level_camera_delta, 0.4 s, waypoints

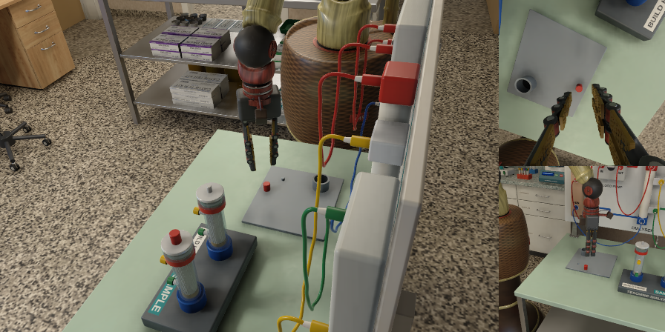R -16 614 801, -1 100 0, -100 -1 -10, 37. Base. Camera 734, -5 62 78, 100 8 0

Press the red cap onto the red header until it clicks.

R506556512500500500500 B500500500
